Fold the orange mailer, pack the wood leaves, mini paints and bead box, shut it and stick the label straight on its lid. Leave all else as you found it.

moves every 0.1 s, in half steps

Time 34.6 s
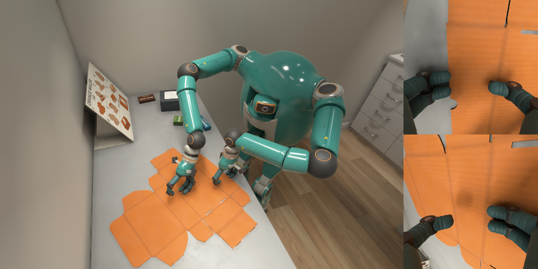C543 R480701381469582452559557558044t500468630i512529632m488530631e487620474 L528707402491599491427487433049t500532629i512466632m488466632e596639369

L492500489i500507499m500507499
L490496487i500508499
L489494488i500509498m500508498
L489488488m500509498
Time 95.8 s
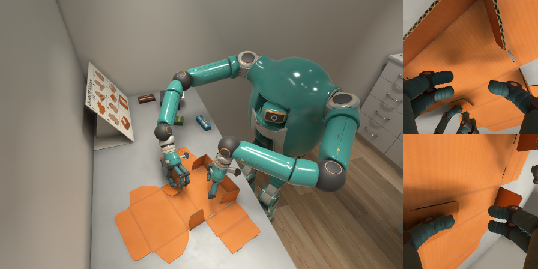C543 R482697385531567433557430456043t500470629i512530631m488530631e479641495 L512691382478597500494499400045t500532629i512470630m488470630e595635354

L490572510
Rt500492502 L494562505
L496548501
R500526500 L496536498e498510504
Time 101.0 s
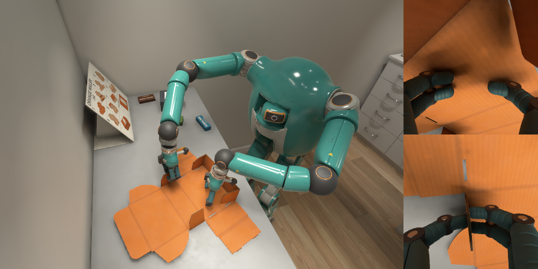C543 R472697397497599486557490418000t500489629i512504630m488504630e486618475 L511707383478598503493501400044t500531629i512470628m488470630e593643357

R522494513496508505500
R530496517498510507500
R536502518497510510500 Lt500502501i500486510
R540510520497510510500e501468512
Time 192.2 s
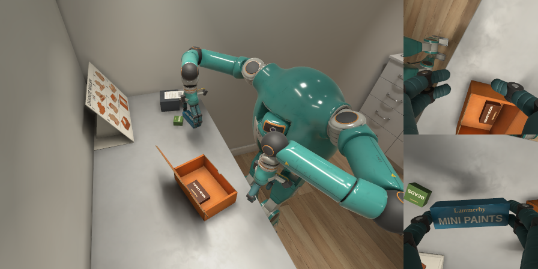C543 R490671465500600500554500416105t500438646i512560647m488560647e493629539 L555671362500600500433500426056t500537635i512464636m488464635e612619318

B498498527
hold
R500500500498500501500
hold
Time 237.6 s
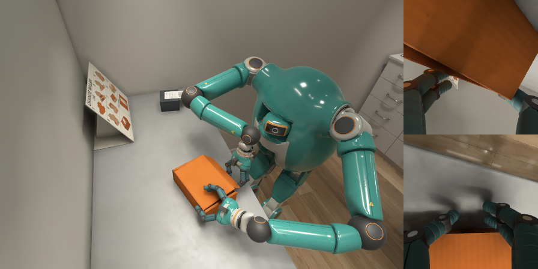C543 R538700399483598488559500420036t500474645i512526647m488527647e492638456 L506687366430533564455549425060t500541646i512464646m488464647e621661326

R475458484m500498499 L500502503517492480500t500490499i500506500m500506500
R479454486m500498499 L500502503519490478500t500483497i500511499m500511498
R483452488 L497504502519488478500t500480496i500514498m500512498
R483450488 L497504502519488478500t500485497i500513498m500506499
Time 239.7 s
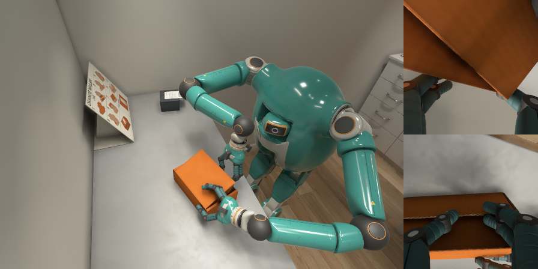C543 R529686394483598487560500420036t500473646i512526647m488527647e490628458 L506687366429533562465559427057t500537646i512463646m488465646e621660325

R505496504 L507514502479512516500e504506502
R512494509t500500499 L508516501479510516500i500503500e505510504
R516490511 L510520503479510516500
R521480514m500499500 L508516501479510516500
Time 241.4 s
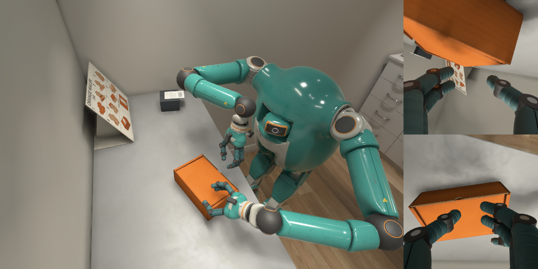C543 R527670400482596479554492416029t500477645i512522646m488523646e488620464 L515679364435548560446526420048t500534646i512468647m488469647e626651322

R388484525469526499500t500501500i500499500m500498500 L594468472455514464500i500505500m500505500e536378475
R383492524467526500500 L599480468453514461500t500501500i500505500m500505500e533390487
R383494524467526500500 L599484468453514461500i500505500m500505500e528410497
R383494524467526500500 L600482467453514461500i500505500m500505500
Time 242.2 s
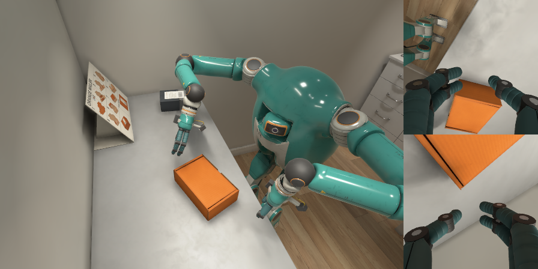C543 R475667409468577445518448417026t500478646i512521647m488521646e482627513 L559672350488599512438502422038t500535645i512480647m488481647e637617320

R391496545462532499500e525506589 L577490476463512468500i500505500m500505500
R398496557457534500500 L537496489482506483500i500505500m500505500
R406494568456536501500 Li500505500m500505500
R415496580454538499500 Li500505500m500505500
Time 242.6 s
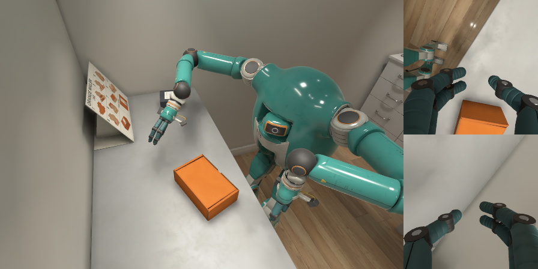C543 R453665422452557434497424436026t500478646i512521647m488521646e488629533 L567672348499600500435499424032t500535645i512486647m488487647e637615320

R418496587453538501500 Li500505500m500505500
R421494588453538501500 Li500505500m500505500
R421494585452538499500 L500500500i500505500m500505500
R420496583452538499500 Li500505500m500505500
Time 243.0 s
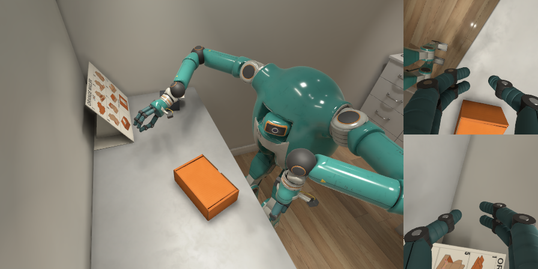C543 R435663441434534433483406469026t500478646i512521647m488521646e498631548 L567672348499600500435500424026t500535645i512491647m488493647e636615320

R438500567463532501500 Li500505500m500504500
R471502535 Lt500496500i500502499m500502499
R493500508496504501500 Lt500497500i500503500m500502500
Lt500495500m500501500
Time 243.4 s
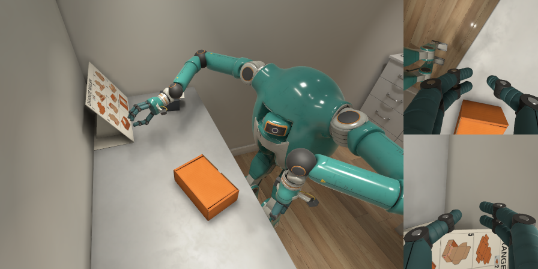C543 R429662447427526437481403483026t500478646i512521647m488521646e502638552 L567672348499600500435500424020t500533645i512495647m488496647e636615320

Lt500495500
Lt500495500
Lt500495500
R502502499 L501502502t500495500
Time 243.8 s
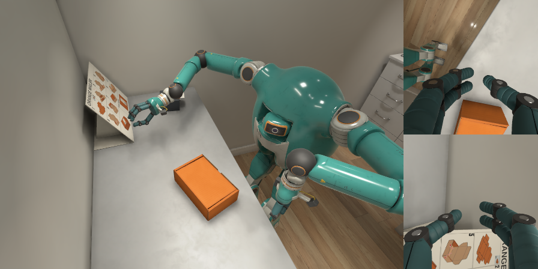C543 R429662447427526437481403483026t500478646i512521647m488521646e502638552 L567672348500600500435500424013t500526645i512496647m488496647e636615320

Lt500495500
R501502502 Lt500495500
Lt500495500
Lt500495500
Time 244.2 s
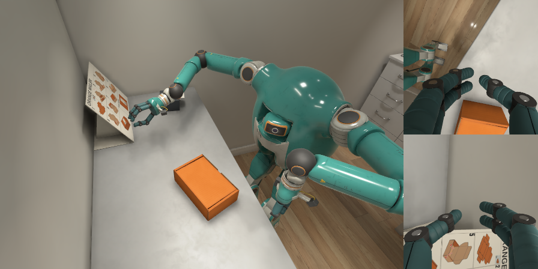C543 R429663447427526437481403483026t500478646i512521647m488521646e502639552 L567672348500600500435500424007t500520645i512496647m488496647e636615320

Lt500495500
Lt500495500
Lt500495500 B500500499
Lt500495500 B497501493
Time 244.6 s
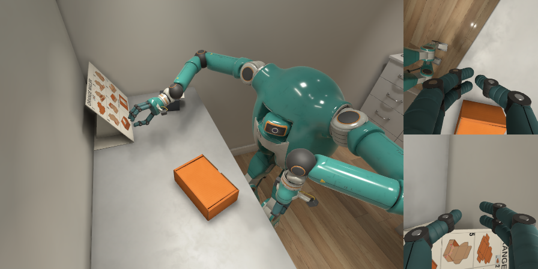C543 R429663448427526437481403483026t500478646i512521647m488521646e502639553 L567672348500600500435500424001t500514645i512496647m488496647e636615320

Lt500495500 B493502481
Lt500495500 B488504466
Lt500495500 B483505453
Lt500495500 B479506442
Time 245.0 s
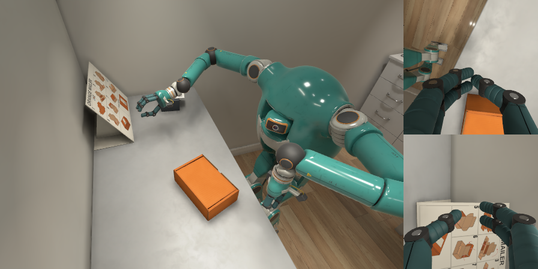C543 R435663470420526446479403485026t500478646i512521647m488521646e516639563 L561672355500600500427500432000t500508645i512496647m488496647e628615319

Lt500498499i500501499m500502499 B476508434
L501500502t500496498i500504498m500504498 B475509430
Lt500494496i500506497m500506497 B474509427
Lt500495498i500504498m500504498 B474509427
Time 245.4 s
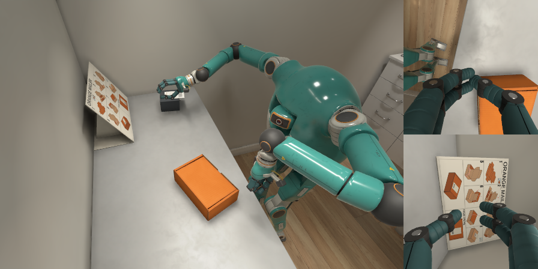C543 R454663509410526464476403490026t500478646i512521647m488521646e552638582 L552672370500600500414500449000t500506644i512498646m488498646e610615320

Lt500499500i500501500m500501500 B476508431
Lt500499500i500501500 B478507437
B481506446
B485505457
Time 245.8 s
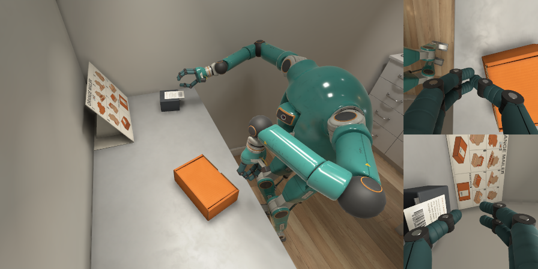C543 R476662538405526481475403495026t500478646i512521647m488521646e588638593 L546672383500600500406500466000t500507645i512497646m488497646e594615324

B490503471
B494502484
hold
R497502500
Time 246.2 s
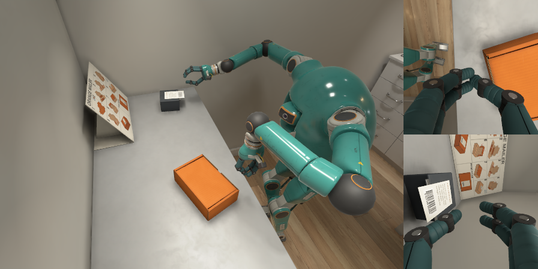C543 R481663544405526485475403496026t500478646i512521647m488521646e599639594 L546672386500600500405500470000t500507645i512497646m488497646e589615326

hold
hold
hold
hold
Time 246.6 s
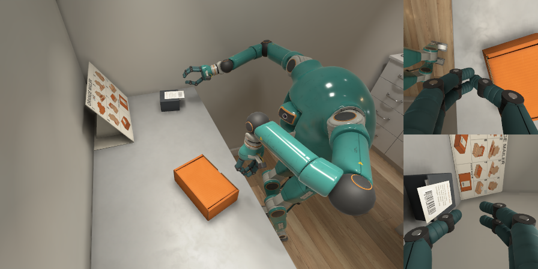C543 R481663543405526485474403496026t500478646i512521647m488521646e598639594 L545672386500600500405500470000t500507645i512497646m488497646e589615326

R514544502
R524588505
R521604504
R507592502
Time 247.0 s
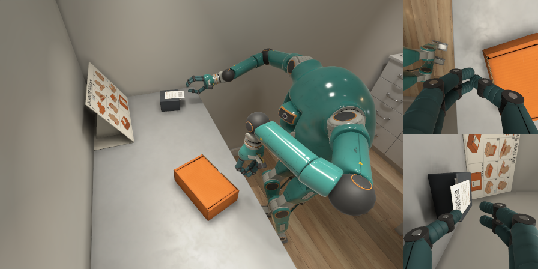C543 R484677544405526485474403496026t500478646i512521647m488521646e602651593 L545672386500600500405500470000t500507645i512497646m488497646e589615326

R482568496500502500500
R461542492
R457518493
R466508495e470500490
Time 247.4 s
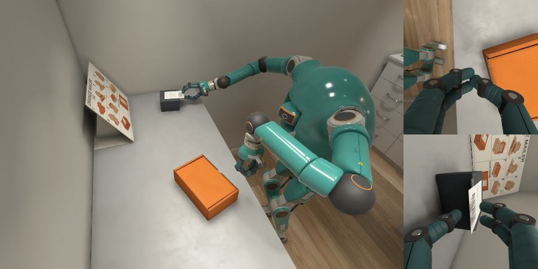C543 R477688543404526486474403496026t500478646i512521647m488521646e598662588 L545672386500600500405500470000t500507645i512497646m488497646e589615326

R483502498e482494496
hold
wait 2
Rt500505500i500495500m500496500
hold
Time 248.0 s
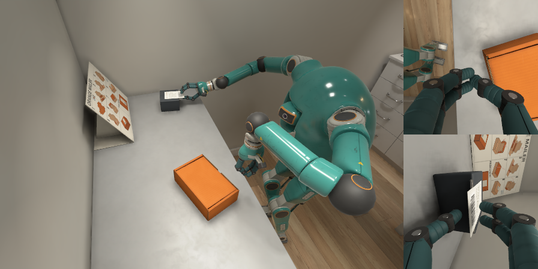C543 R476688543405526486474403496024t500479646i512520647m488520646e596661588 L545672386500600500405500470000t500507645i512497646m488497646e589615326

Rt500505500i500495500m500496500
Rt500505500i500495500m500496500
Rt500505500i500495500m500496500
Rt500505500i500495500m500496500
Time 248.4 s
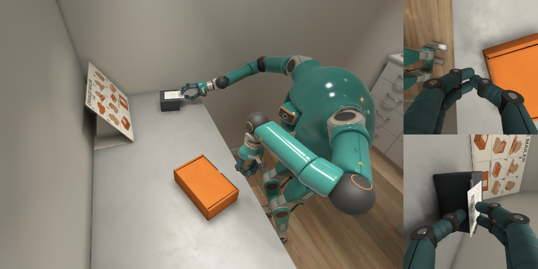C543 R476688543405526486474403496011t500486646i512514647m488515646e596661588 L545672386500600500405500470000t500507645i512497646m488497646e589615326

Rt500505500i500495500m500495500
Rt500505500i500495500m500495500
Rt500505500i500494500m500495500
Rt500505500i500495500m500495500
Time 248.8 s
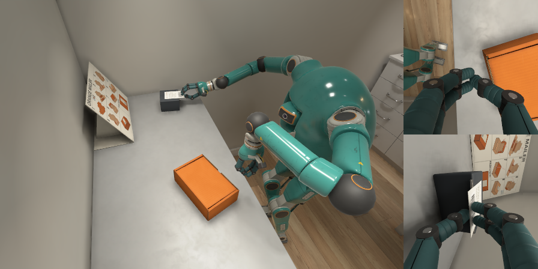C543 R476688543405526486474403496000t500491646i512508647m488510647e596661588 L545672386500600500405500470000t500507645i512497646m488497646e589615326

Ri500499500m500495500
Rt500503498i500496498m500499499
Rt500507497i500493497m500496498
Rt500510494i500490495m500493496
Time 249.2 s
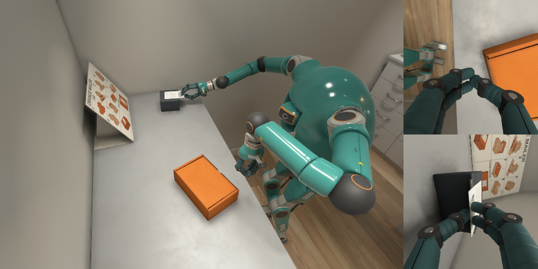C543 R476688543404526486474403496000t500492646i512508647m488508647e596661588 L545672386500600500405500470000t500507645i512497646m488497646e589615326

Rt500511494
Ri500490496m500492497
R500500500m500493497
R504496502
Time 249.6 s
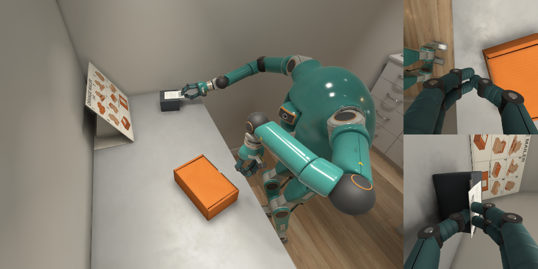C543 R476688543404526486474403496000t500493645i512507647m488507646e596661587 L545672386500600500405500470000t500507645i512497646m488497646e589615326

R508490501
R517482502
R525468503t500509496
R528440504
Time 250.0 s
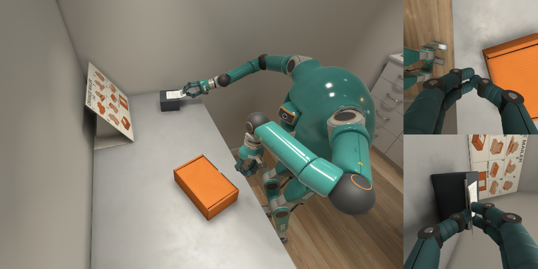C543 R478685543405526486474403496000t500494644i512507647m488507646e598657590 L545672386500600500405500470000t500507645i512497646m488497646e589615326

R529416505
R522402503
R514408502
R506440501
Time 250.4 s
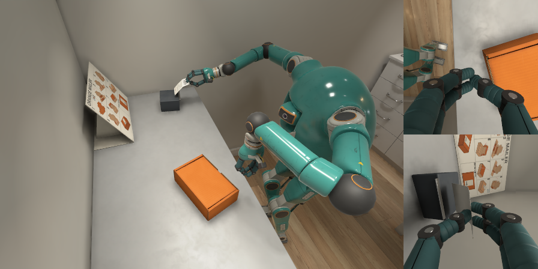C543 R484665544405526486474403496000t500494645i512506647m488507646e601640595 L545672386500600500405500470000t500507645i512497646m488497646e589615326

hold
R500498500
hold
R501500492500498500500 L496498498500496500500
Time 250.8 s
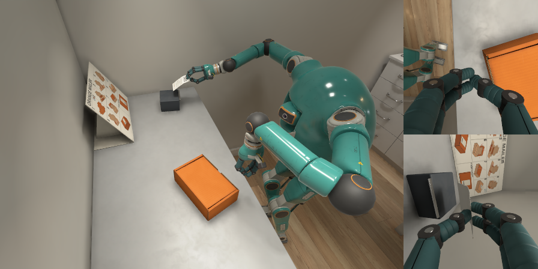C543 R484662544405526486474403496000t500494645i512506647m488507646e601637595 L545672386500600500405500470000t500507645i512497646m488497646e589615326

R509502448500494500500e482512493 L472498483502474503500
R516502402498490501500e468532487 L446498468506450508500
R518502381498490501500e453548478 L434498460507438510500
R520504377499488498500 L433496458507434510500
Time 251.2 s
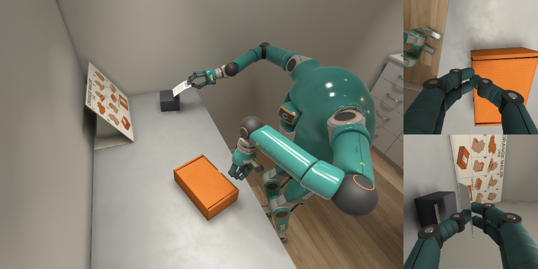C543 R487662527405526480475403495000t500494645i512506647m488507646e595644592 L536671381495600503419498442000t500507645i512497646m488497646e590615325

R520500377499488498500 L433494461507436510500
R521502376500488500500 L434496462506436511500
R521502376500488500500 L434496462506436511500
R521502379500486500500e434548440 L435496461507436510500
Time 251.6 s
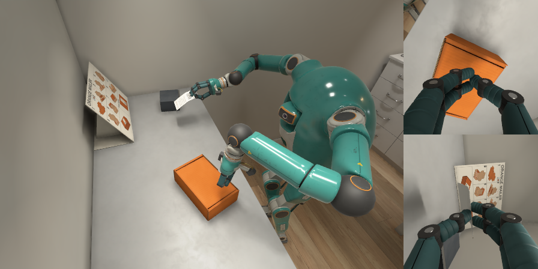C543 R492663500408526472475403493000t500494645i512506647m488507646e581657582 L521670372486599503456497410000t500507645i512497646m488497646e589616326

R519502380500486500500e434542432 L434496462507436510500
R521502379499488498500e434542422 L438496464506442511500
R520500377499488498500e438540414 L461496479503464508500
R520502377500488500500e444536409 L488500494
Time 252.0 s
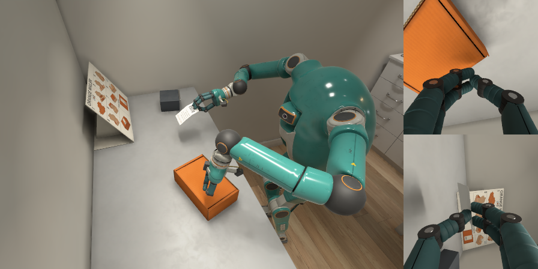C543 R497663473411526463475404491000t500494645i512506647m488507646e567666565 L509669365479598501494500400000t500507645i512497646m488497646e586617327

R521502379500488500500e449530406 L500500500
R521504379499488498500e455524404 L502500499500500500500
R519502380499488498500e462518403
R521500379498488501500e467514400 L500500500
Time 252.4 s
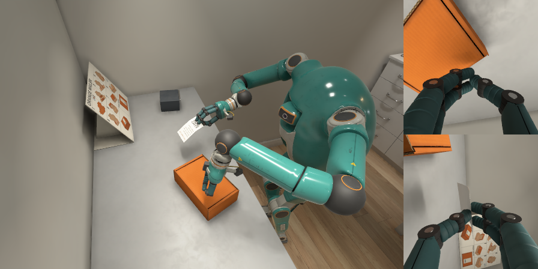C543 R501663449414526456476404490000t500494645i512506647m488507646e557671543 L509669365479598501495500400000t500507645i512497646m488497646e586617327

R523502377500488500500e472508401
R521504379499486498500e478504401
R521500379499486498500i500490496m500492497e484498402
R521504381500488500500e491496402
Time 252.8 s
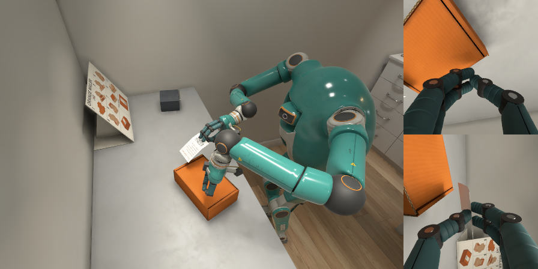C543 R506664419419527447476404488000t500494645i512506647m488507646e552673521 L509670365479598501495500400000t500507645i512497646m488497646e586617327

R521500379498488501500e496490402
R520502387497488500500e501488412
R512500430
hold
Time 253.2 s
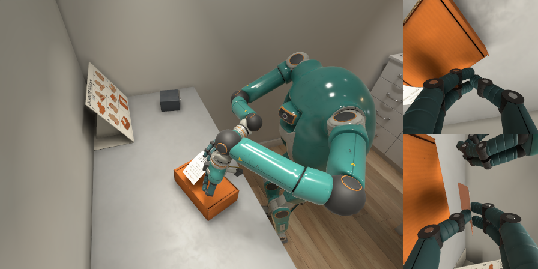C543 R511664397423526441477403487000t500494645i512506647m488507646e552670503 L509670365479598501495500400000t500507645i512497646m488497646e586617327

hold
hold
hold
hold
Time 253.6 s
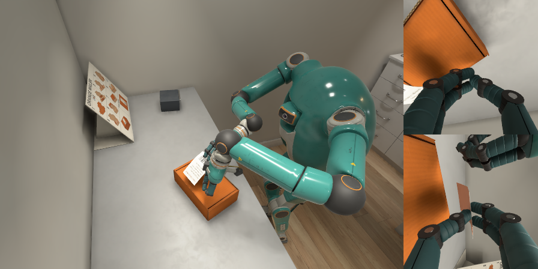C543 R511664397423526441477403487000t500494645i512506647m488507646e552670503 L509669365479598501495500400000t500507645i512497646m488497646e586617327

L499500498
hold
hold
R499500498
hold
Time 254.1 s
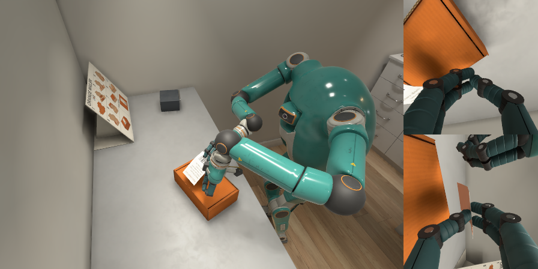C543 R510664397423526441477403487000t500494645i512506647m488507646e552670503 L509670365479598501495500400000t500507645i512497646m488497646e586617327

R500498500
R500512507500498500500 L483504520
R499538516500496500500 L453514561500498500500
R502554519500496500500 L432528589
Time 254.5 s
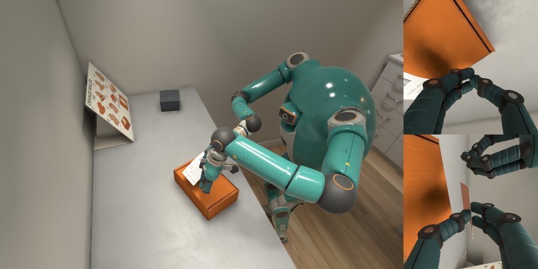C543 R511668398424526440478403487000t500494645i512506647m488507646e553673506 L504671370479598501496500400000t500507645i512497646m488497646e580620331

R506550515t500508497m500492496 L430540596497498500500e414528568
R510542510 L449534571498498501500
R513534508 L479516531
R513528508e508512511 L496504505
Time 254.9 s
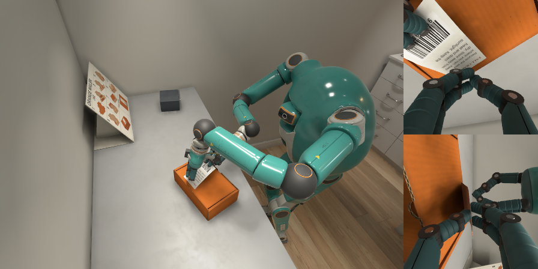C543 R512677401425526439478403487000t500494645i512506647m488507646e557678509 L493677385479598500497499400000t500507645i512497646m488497646e566624342

R513522508
R508514507
hold
hold
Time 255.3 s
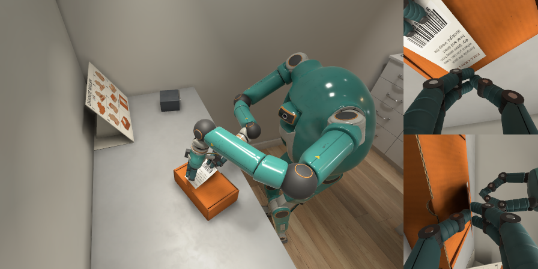C543 R514680402425526439478403487000t500494645i512506647m488507646e558680511 L493677385479598500497500400000t500507645i512497646m488497646e566624341

hold
Rt500499500i500504500m500504500
Rt500499500
Rt500501500
Rt500501500i500504499m500504499
